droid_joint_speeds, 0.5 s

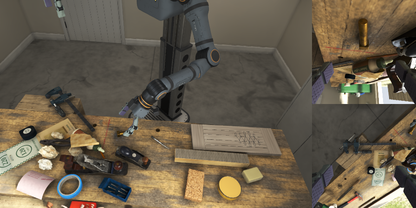R joints 105 -23 11 7 -115 26, 606 32 459, 0 0 -100, 0 100 0, 106. L joints 2 40 92 59 -57 -29, 567 358 72, 58 -28 -77, 43 90 -1, 106. Torso joints 816. Camera 848 870 790, -47 -51 -72, -76 65 3

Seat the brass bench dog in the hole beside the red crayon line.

[0.00, 0.00, 0.00, 0.00, 0.00, 0.00, 0.00, 0.05, -0.10, -0.08, -0.09, 0.00, -0.04, 0.45, 0.000]
